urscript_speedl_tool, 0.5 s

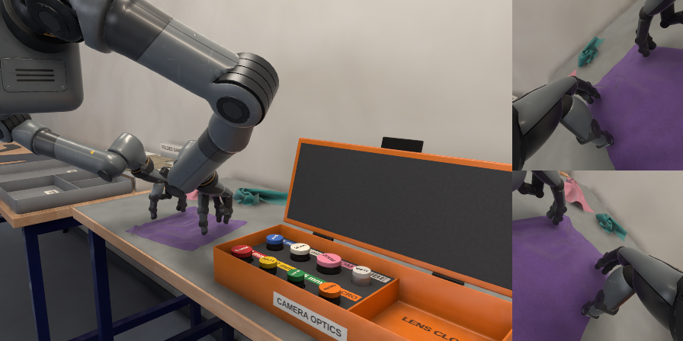R -113 366 1029, 0 100 1, 42 -1 91, 75, tips 17 1 123, 28 92 125, 6 92 124, -13 40 67. L -259 365 1141, 1 100 2, -70 2 -72, 75, tips 17 0 124, 28 -92 125, 6 -92 125, -13 -41 67. Camera 397, 0 21 98, 100 0 0

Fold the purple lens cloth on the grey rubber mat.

speedl(in_tool([-0.001, 0.000, 0.028, 0.00, 0.00, 0.00]), a=5) # right
rq_move(56) # right
set_thumb([0.000, 0.000, 0.000]) # right
set_index([0.000, 0.000, 0.000]) # right
set_middle([0.000, 0.000, 0.000]) # right
set_ring([0.000, 0.000, 0.000]) # right
speedl(in_tool([0.000, 0.000, 0.029, 0.00, 0.00, 0.00]), a=5) # left
rq_move(55) # left
set_thumb([0.000, 0.000, 0.000]) # left
set_index([0.000, 0.000, 0.000]) # left
set_middle([0.000, 0.000, 0.000]) # left
set_ring([0.000, 0.000, 0.000]) # left
